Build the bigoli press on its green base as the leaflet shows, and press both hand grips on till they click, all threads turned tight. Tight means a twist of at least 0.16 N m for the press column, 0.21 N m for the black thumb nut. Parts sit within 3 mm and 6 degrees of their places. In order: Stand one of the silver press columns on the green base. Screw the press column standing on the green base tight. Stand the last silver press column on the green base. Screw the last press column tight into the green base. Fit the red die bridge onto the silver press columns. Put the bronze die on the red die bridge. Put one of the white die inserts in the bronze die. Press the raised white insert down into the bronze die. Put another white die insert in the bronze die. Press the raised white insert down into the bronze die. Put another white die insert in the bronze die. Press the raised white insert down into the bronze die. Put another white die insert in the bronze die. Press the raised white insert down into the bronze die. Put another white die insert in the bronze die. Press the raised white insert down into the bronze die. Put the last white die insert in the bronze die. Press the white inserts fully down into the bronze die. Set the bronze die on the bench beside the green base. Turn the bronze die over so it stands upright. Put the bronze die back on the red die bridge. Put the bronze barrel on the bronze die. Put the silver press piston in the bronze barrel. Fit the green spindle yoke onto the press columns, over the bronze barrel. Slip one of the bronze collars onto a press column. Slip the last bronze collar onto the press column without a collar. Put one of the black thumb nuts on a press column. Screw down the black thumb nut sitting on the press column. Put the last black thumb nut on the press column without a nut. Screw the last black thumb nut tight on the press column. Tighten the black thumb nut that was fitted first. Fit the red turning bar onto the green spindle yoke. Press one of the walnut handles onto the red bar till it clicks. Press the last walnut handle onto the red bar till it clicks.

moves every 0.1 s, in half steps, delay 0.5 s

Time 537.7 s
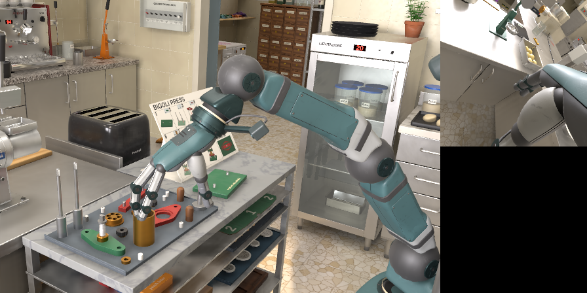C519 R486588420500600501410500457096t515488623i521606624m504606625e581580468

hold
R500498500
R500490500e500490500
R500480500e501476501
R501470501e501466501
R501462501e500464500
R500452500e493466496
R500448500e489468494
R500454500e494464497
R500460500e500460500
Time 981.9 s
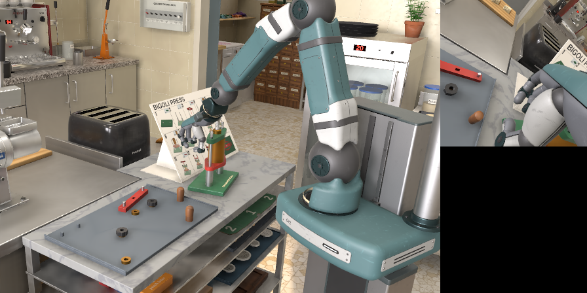C519 R484623578500600500430500572015t517525605i518567606m506543573e552510513

R459540402497476500500
R458540404498476501500
R459540402498474501500
R459540402500474500500
R459542402500474500500
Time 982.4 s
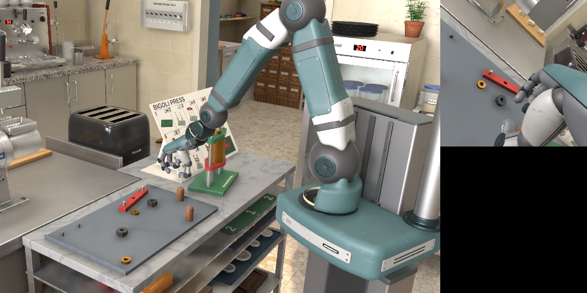C519 R473634553500600501416500554018t517524606i517571608m506543574e545512510

R459540402498476501500
R459538402498476501500
R461540401498476501500
R463538410500478500500
R469530426500482500500
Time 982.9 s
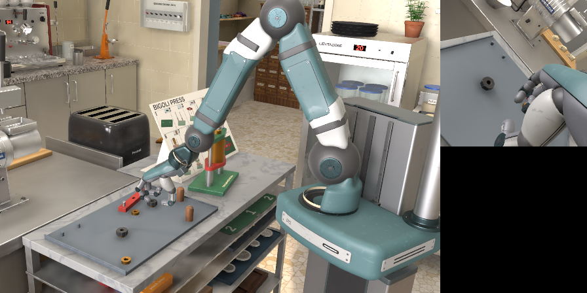C519 R463645528500600500406500533018t517523606i517571608m506543574e533516507

R481524448498488501500
R491524471
R495518488
hold
hold
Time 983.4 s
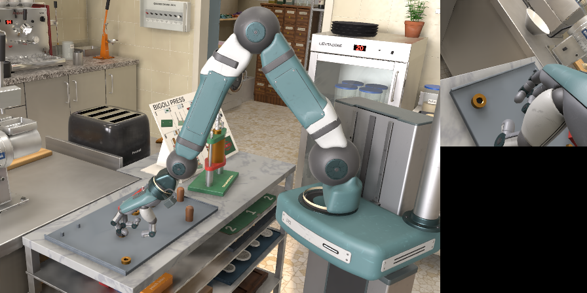C519 R453655504500600500401500511018t517523606i517571608m506543574e520523500

R502500499
hold
R500510500
R500524500
R500532500
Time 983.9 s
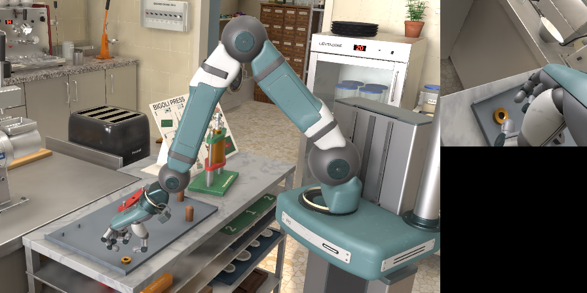C519 R450660497500600500400500505018t517523606i517571608m506543574e514527497

R497532500
R499524498
R500512500
hold
hold
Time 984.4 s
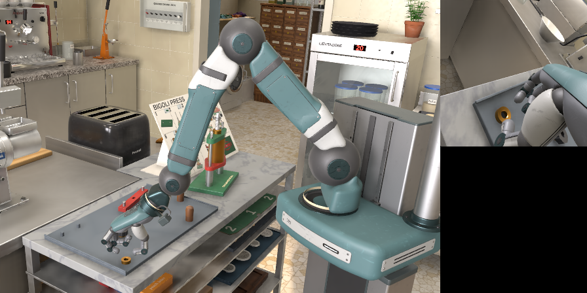C519 R451663496500600500400500505018t517523606i517571608m506543574e512529497

Rt501505500i501496501
hold
Ri500496500
Ri500495500
hold
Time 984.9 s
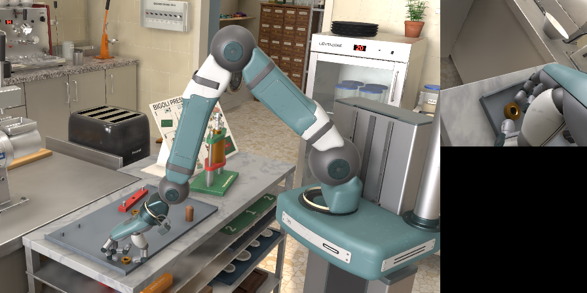C519 R450668496500600500400500505018t517523606i517570607m506543574e509532497

Rt500497501i501496501
Rt500499500i500499500
Rt500502499i500498499m500500498
Rt500505498i500497498m500500497
Rm500500497
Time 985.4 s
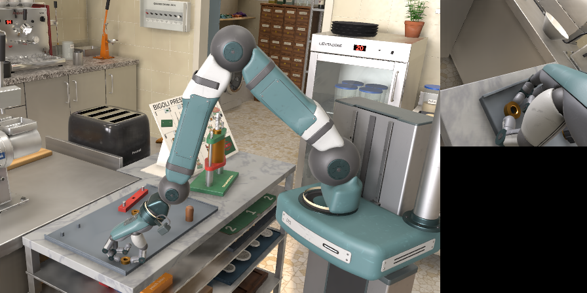C519 R450668496500600500400500505011t517528606i518565607m506543574e509532497

Rt501505499i501495499m500500497
Rm500500497
Rm500500497
Rm500500497
hold
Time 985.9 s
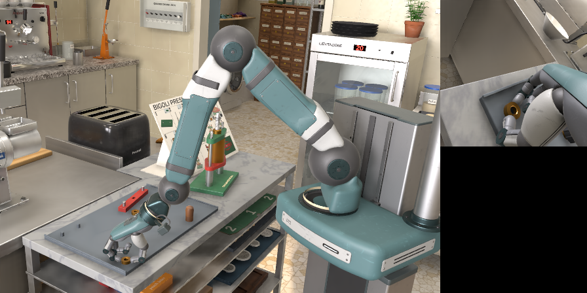C519 R450668496500600500400500505009t517529606i518563607m506543572e509532497

R500494500m500500497
R501480502
R506470516500502500500
R516470536500508500500t500504498m500501498
R525468558500514500500
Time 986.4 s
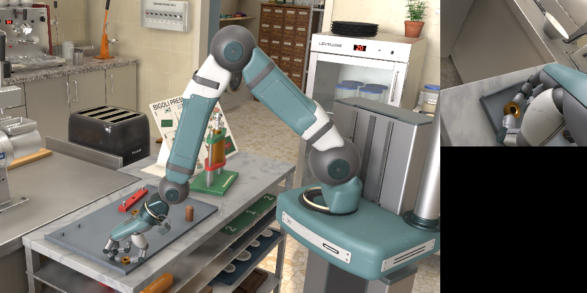C519 R450668496500600500400500505009t518529606i518563607m506543567e509532497

R531462577500520500500
R537460587500522500500
R538458592502524499500
R538458595502524499500
R538458595502524499500
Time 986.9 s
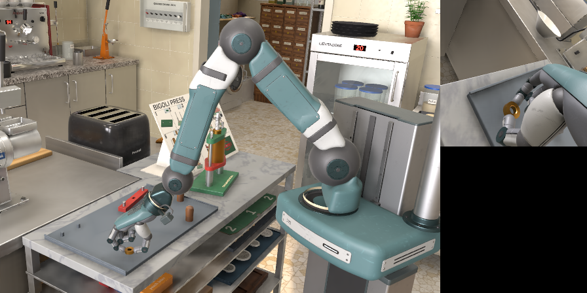C519 R453662501500600500400500510009t518530606i518563608m506544564e513528499

R539456596500526500500
R539456596500526500500
R539458596502526499500
R539458596502524499500
R541458598502524499500
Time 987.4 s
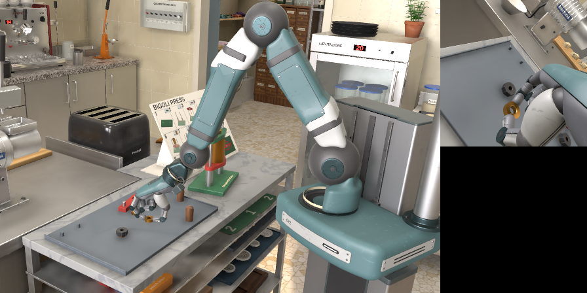C519 R462651524500600500405500531009t518530606i518563608m506544563e526520507

R541458598502524499500
R539458596500524500500
R539456596500524500500
R542456596502524499500
R542456596502522499500
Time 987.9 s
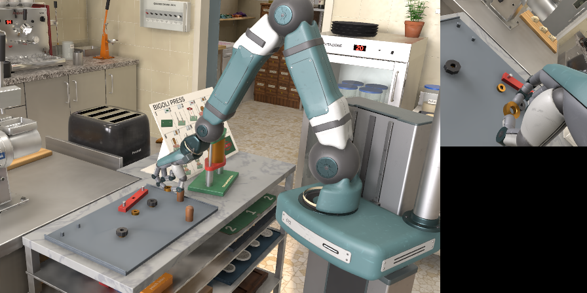C519 R472639549500600500415500552009t518530606i518563608m506544563e540514511

R542458596502522499500
R541458595502520499500
R541458595502520499500
R542458593502520499500
R541458592503518500500
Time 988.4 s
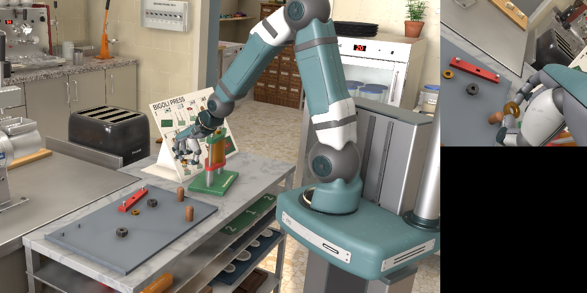C519 R483627574500600499429500570009t518530606i518563608m506544563e549511514

R541460589503516500500
R536470577500514500500
R527488558500512500500
R517508538
R510522518
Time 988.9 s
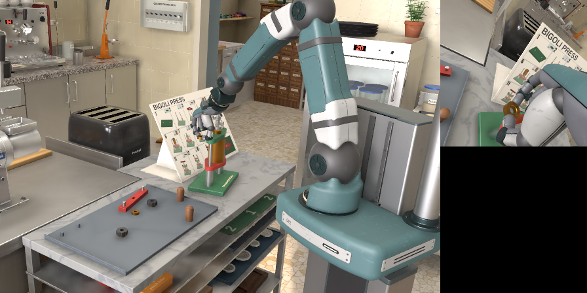C519 R493616599500600500443500582009t518530606i518563608m506544563e553511518

R505522506
R501512502
R502504499
R502500499500500500500
hold
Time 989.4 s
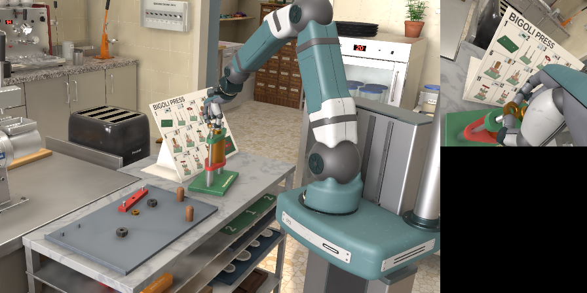C519 R499613614500600500452500588009t518530606i518563608m506544563e553514524

R500504500
R500510500
R503514500
R503514500
R500510500
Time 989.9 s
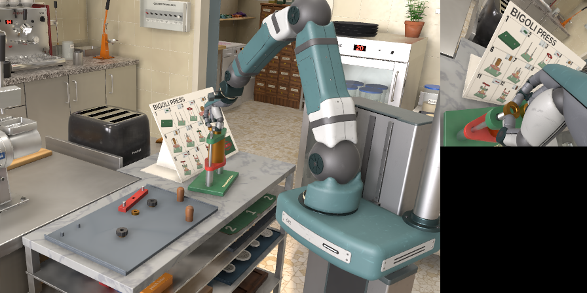C519 R500615615500600500452500588009t518530606i518563608m506544563e553514526

hold
hold
R500500500
hold
R500506500
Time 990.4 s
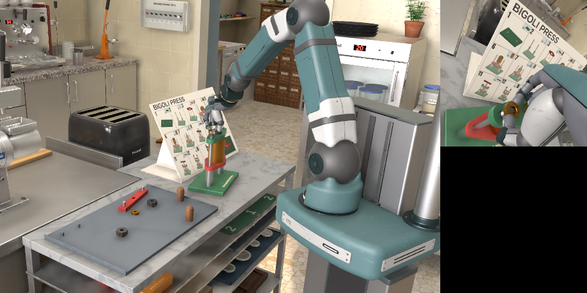C519 R500618615500600500452500588009t518530606i518563608m506544563e552515527

R500514500
R500518500
R500520500
R500514500
R500506500
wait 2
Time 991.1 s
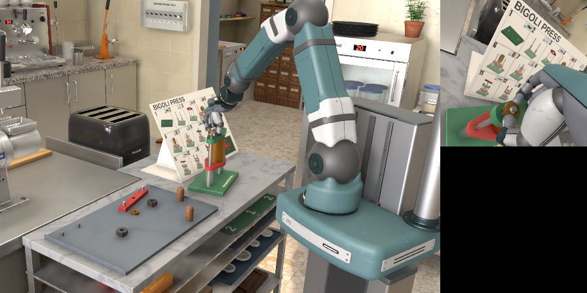C519 R500620615500600500452500588009t518530606i518563608m506544563e551516528

Rt500502499i501497499
Rt500501500i500499500
Rt500498500i500502500
Rt499495500i499504500
Rt499493500i499507500m500499503
Rt499493500i499508500m500500506
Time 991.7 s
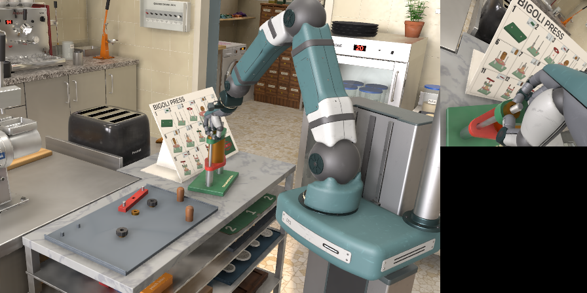C519 R500622615500600500452500588009t518530606i518563608m506544563e551516530

Rt499496500i498507501m500500506
Rt499500500i499505501m500500506
Rt500501500m500500505
Ri499503501m500500504
Rt500501500i499502501
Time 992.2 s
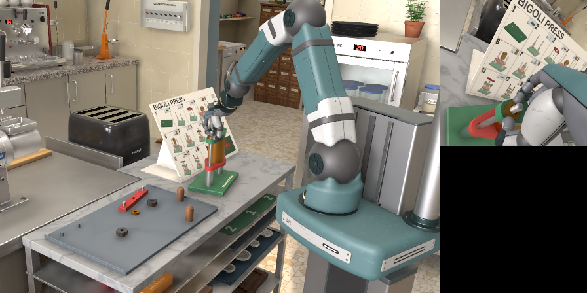C519 R500623615500600500452500588015t517525606i518567607m506544564e551516530

hold
Ri499501501
R500492500
R500474500i499500502
R498456489i500498501
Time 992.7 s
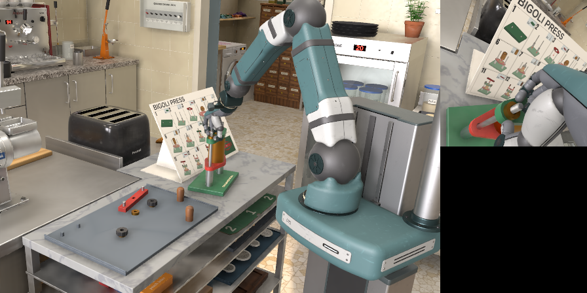C519 R500622615500600500452500588021t517522606i517573607m506544573e551516530

R495446470500498500500i500498500
R489458445500492500500i500498499
R484484418500488500500
R479504401500484500500
R477512395500482500500
R476516394497482500500
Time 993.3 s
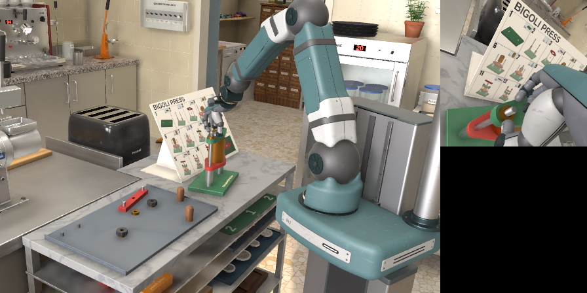C519 R500617614500600500452500587020t517523606i516573609m506544574e552515526

R476516394497480500500
R474516392500480500500
R474516389498478501500
R476514394497476500500
R475514399499476498500
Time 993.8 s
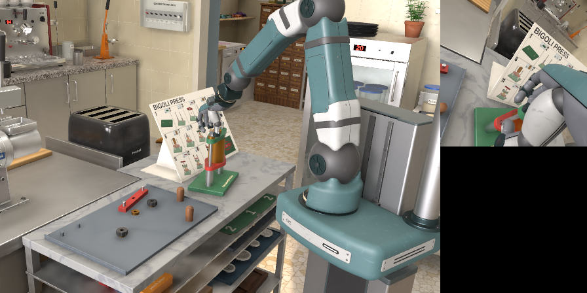C519 R496613592500600501441499581019t517523606i517571608m506544574e557509512

R478512415497480500500
R484510439498486501500
R490506464498492501500
hold
hold
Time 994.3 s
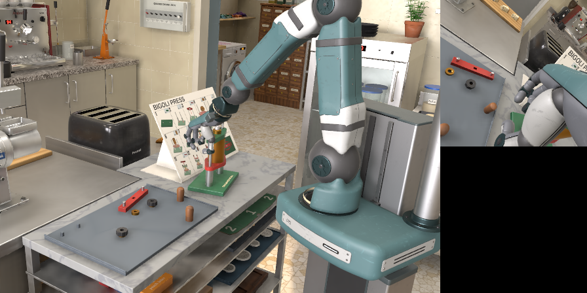C519 R491617564500600501427500568019t517523606i517571608m506544574e562507501

hold
hold
B498500502
B492500510
R500500500 B484500521
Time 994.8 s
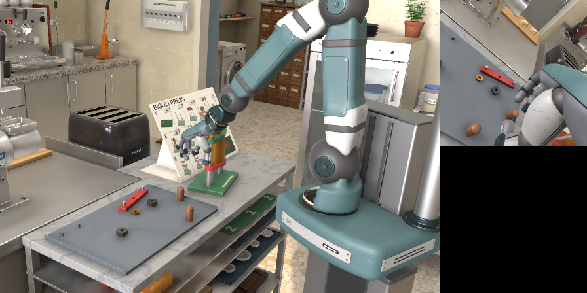C519 R488620550500600500419500559019t517523606i517571608m506544574e565506498

B476499533
B468499544
R500500500 B461498553
R500500500 B454497562
B448496568
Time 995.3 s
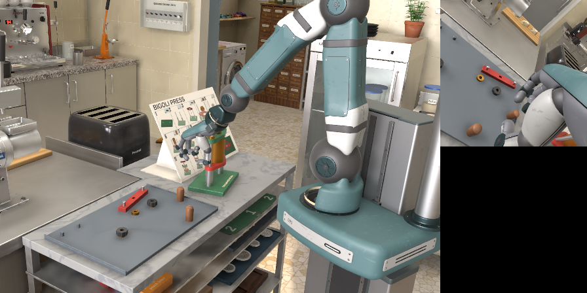C519 R488620550500600500419500558019t517523606i517571608m506544574e566506499

B444496572
R500500500 B440495576
B439495578
B437495579
B436494579
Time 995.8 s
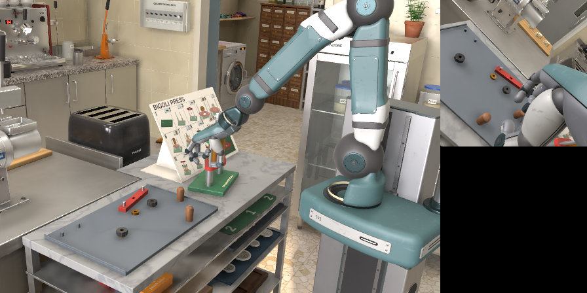C519 R497620544500600500409500542019t517523606i517571608m506544574e581506508

B438495577
B440495573
B444495568
B447496564
B453496555
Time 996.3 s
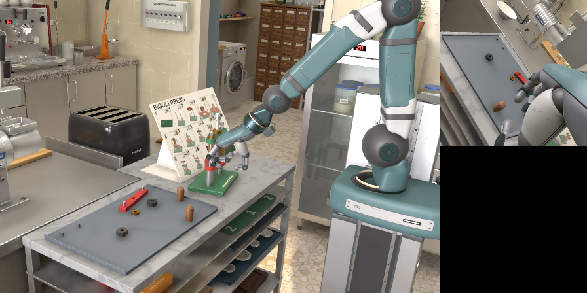C519 R514620540500600500401500514019t517523606i517571608m506544574e604506529

B460497548
B467498539
B474498529
R500500500 B482498521
B491499511
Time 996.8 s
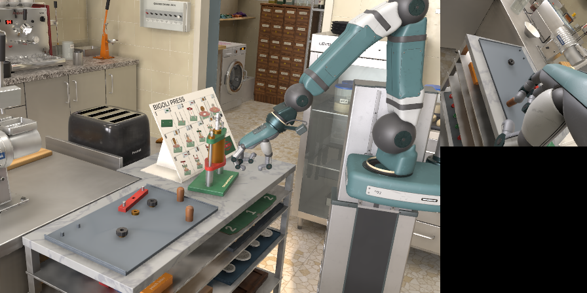C519 R529620541500600500401500487019t517523606i517571608m506544574e620506555

R498500498 B498499502
B501499496
B500499491
B500499484
B500499477
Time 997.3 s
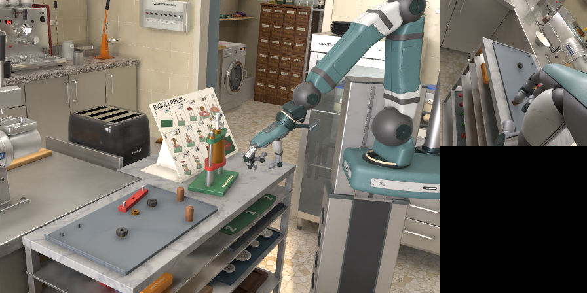C519 R536620544500600500403500475019t517523606i517571608m506544574e625506570

B500499471
R500500500 B500499465
B500499459
R500500502 B500499454
B500499449
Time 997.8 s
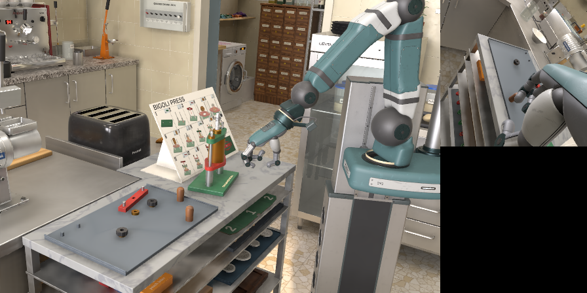C519 R534620548500600500402500479019t517523606i517571608m506544574e624506571

B500499443
B499499439
B499499435
B499498431
B500498427
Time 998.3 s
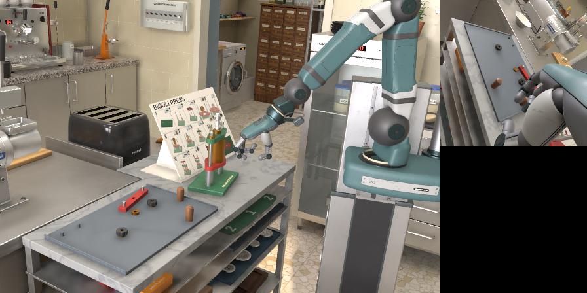C519 R529620563500600500400500494019t517523606i517571608m506544574e622506572

R498500500500500500500 B500498425
B499498423
R501500502 B499498421
B499498417
B499498417
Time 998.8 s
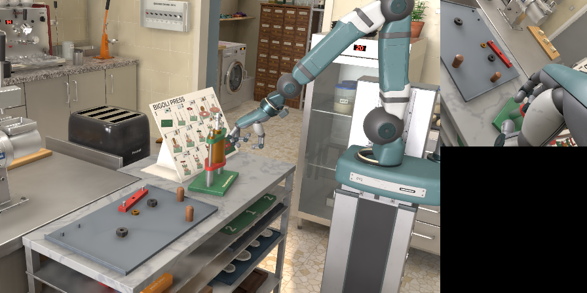C519 R527620589500600500402500518019t517523606i517571608m506544574e619506575

B499498416
B499498415
B499498415
B499498415
B499498417
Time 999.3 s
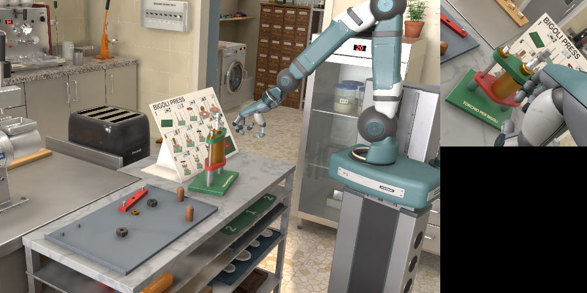C519 R532620621500600500412500547019t517523606i517571608m506544574e616506580

B499498418
B499498420
B499498421
B499498425
B499498428
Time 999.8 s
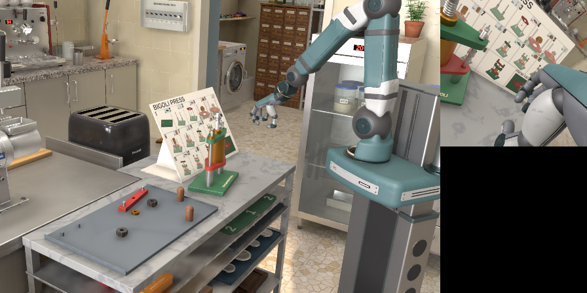C519 R548620651500600500431500573019t517523606i517571608m506544574e614506585

B499498431
B499498435
B499498439
R500500500 B499497444
B499497449
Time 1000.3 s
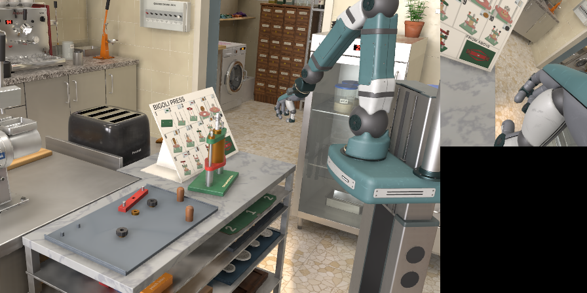C519 R570620673500600500456500590019t517523606i517571608m506544574e614506591

B498497454
R500500500 B498497459
B498497463
B498497469
B498497476
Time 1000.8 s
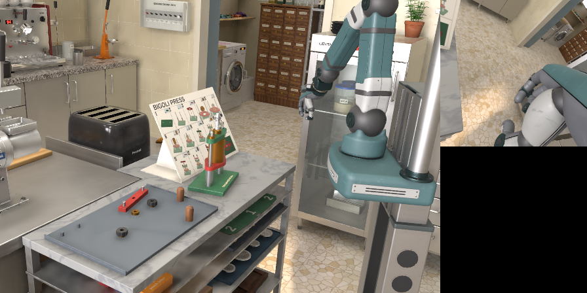C519 R592620686500600500478500598019t517523606i517571608m506544574e616506595

R500500500 B498497481
B498497487
R498500500 B498497493
hold
hold
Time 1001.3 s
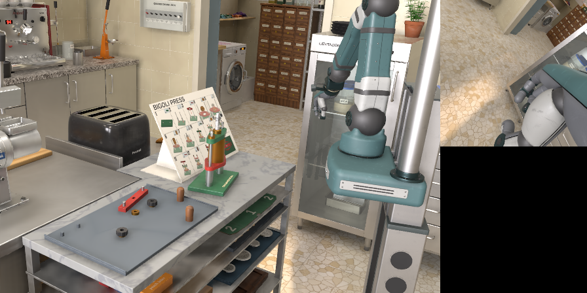C519 R606620690500600500492500600019t517523606i517571608m506544574e617506598

hold
B500500500
E508500
E528500
E557499
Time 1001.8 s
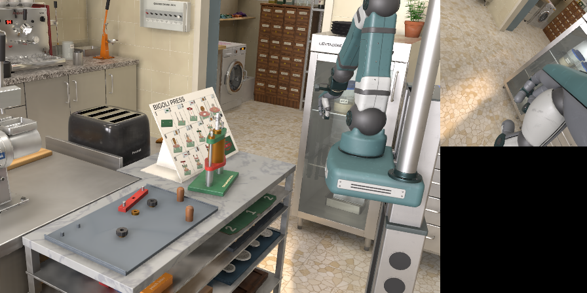C519 R609620691500600500495500600019t517523606i517571608m506544574e617506598

E589499
E617499
E639499
E652499
E657499
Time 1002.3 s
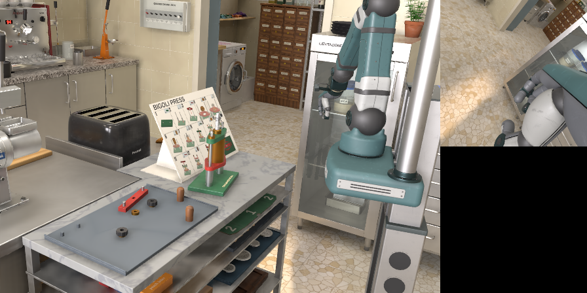C519 R609620691500600500495500600019t517523606i517571608m506544574e617506598

E652499
E636499
E612499
E582499
E549499
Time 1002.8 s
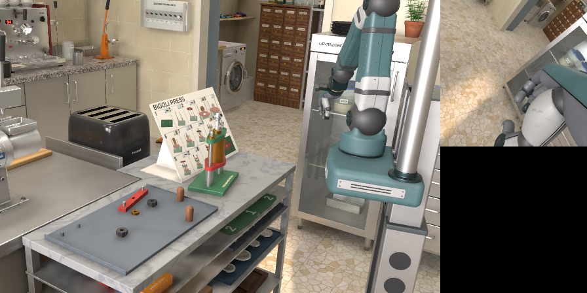C519 R609620691500600500495500600019t517523606i517571608m506544574e618506598

hold
hold
hold
hold
hold
